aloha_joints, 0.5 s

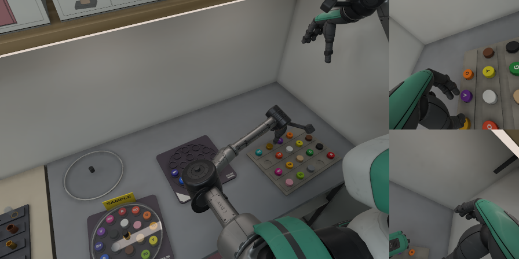R joints 104 22 -42 80 51 -114 36, 570 -133 424, 0 0 -100, 100 0 0, 96, tips 15 -12 123, 21 106 124, 4 106 125, -13 107 122, -28 104 102. L joints 80 19 -78 89 54 -63 30, 548 -78 60, 0 1 -100, -76 65 1, 34, tips 14 -22 124, 24 -71 125, 6 -72 126, -10 -40 66, -22 -39 59. Torso joints 224. Base. Camera -14 377 821, 66 -14 -73, -24 -97 -3
[1.394, 0.334, -1.360, 1.554, 0.947, -1.103, 0.529, 0.35, 0.014, -0.022, 0.124, 0.024, -0.071, 0.125, 0.006, -0.072, 0.126, -0.010, -0.040, 0.066, -0.022, -0.039, 0.059, 1.812, 0.380, -0.728, 1.390, 0.894, -1.994, 0.635, 1.00, 0.015, -0.012, 0.123, 0.021, 0.106, 0.124, 0.004, 0.106, 0.125, -0.013, 0.107, 0.122, -0.028, 0.104, 0.102, 0.224, 0.000, 0.000, 0.000]

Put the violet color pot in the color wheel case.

[1.379, 0.259, -1.370, 1.476, 0.911, -1.077, 0.548, 0.35, 0.015, -0.022, 0.124, 0.024, -0.071, 0.125, 0.006, -0.072, 0.126, -0.010, -0.040, 0.065, -0.021, -0.039, 0.059, 1.812, 0.380, -0.728, 1.390, 0.895, -1.994, 0.636, 1.00, 0.015, -0.012, 0.123, 0.021, 0.106, 0.124, 0.004, 0.106, 0.125, -0.013, 0.107, 0.122, -0.028, 0.104, 0.102, 0.224, 0.000, 0.000, 0.000]
